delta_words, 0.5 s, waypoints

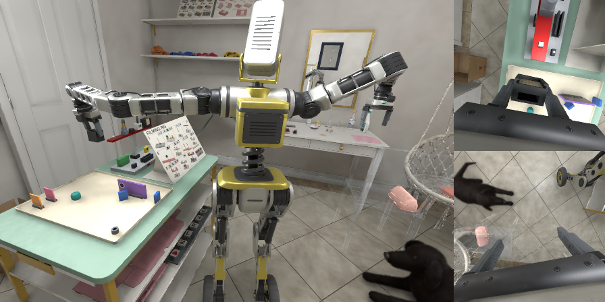R 767 222 1026, 0 100 0, -100 0 -5, 110. L -626 313 947, 7 98 20, 94 0 -35, 58. Base. Camera 560, 2 37 93, 100 -4 0

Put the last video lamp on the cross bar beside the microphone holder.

R right 0 L right 25 up 40 away 52 cw 51 close 10 B500500500
